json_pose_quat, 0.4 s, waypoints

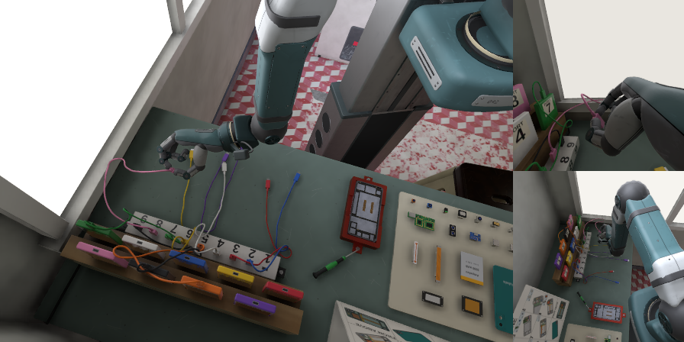R 83 -584 958, 46 -62 -63, -65 -72 24, 2, tips 18 34 106, 18 57 108, 7 45 63. Base. Camera 414 -503 1599, -43 15 -89, 18 98 7
{"arm": {"position": [0.083, -0.584, 0.958], "rotation": [0.251, 0.859, -0.276, 0.351], "gripper": 0.002, "thumb": [0.018, 0.034, 0.106], "index": [0.018, 0.057, 0.108], "middle": [0.007, 0.045, 0.063]}, "base": [0.000, 0.000, 0.000]}

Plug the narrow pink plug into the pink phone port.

{"arm": {"position": [0.115, -0.587, 0.978], "rotation": [0.237, 0.794, -0.317, 0.461], "gripper": 0.000, "thumb": [0.019, 0.039, 0.104], "index": [0.019, 0.051, 0.105]}}
